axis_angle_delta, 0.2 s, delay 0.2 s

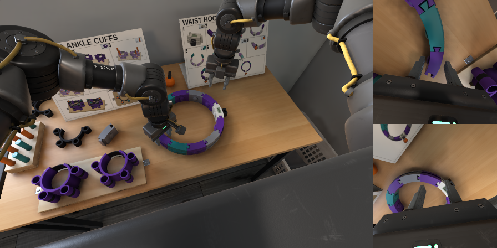R 581 -281 130, 0 0 -100, -50 -87 0, 48. L 448 -19 51, 1 0 -100, -51 86 0, 48. Head -16 58. Camera 117 -19 662, 51 -14 -85, -27 -96 0

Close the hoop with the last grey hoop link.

left position: 0.9 2.0 5.7; rotation: 0.00 -0.01 1.00 9.7
head: 0.0 -0.1
